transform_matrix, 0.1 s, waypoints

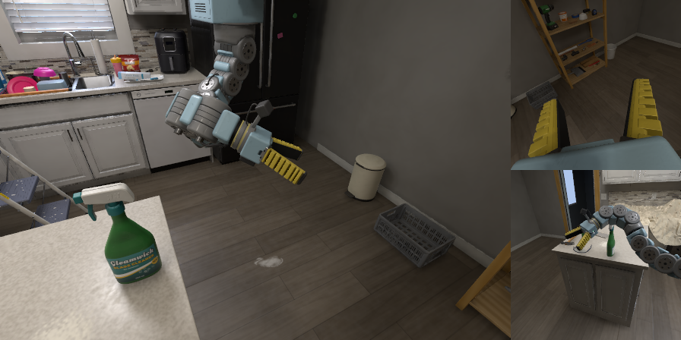R 758 -113 272, 54 74 -41, 83 -53 13, 92. Camera 1127 -414 568, -74 38 -55, 44 90 1
matrix: 0.120 0.834 0.538 0.758 0.413 -0.535 0.737 -0.113 0.903 0.134 -0.409 0.272; gripper: 0.092

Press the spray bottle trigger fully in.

matrix: 0.122 0.807 0.578 0.745 0.375 -0.577 0.726 -0.140 0.919 0.128 -0.373 0.272
